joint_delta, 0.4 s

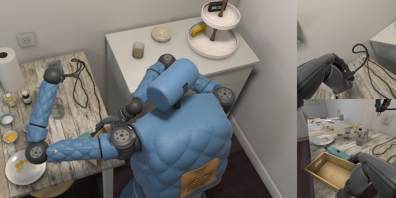R joints 104 -15 -93 112 -125 66 -65, 271 255 73, -40 35 -85, 83 54 -17, 85, tips 16 -5 123, 28 96 125, 6 97 125, -17 96 121. L joints 96 75 -51 115 81 -74 31, 569 350 242, 17 -12 -98, -97 17 -19, 24, tips 17 -27 123, 25 -68 124, 6 -67 124, -14 -43 56. Torso joints 177. Camera -431 556 1422, 48 -35 -80, -48 -87 9

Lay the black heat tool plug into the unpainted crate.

R418502494493445532468485t500526502i498478501m500489500r501493501 L494558532508651530360486t503474491i499514496m500512496r500500500
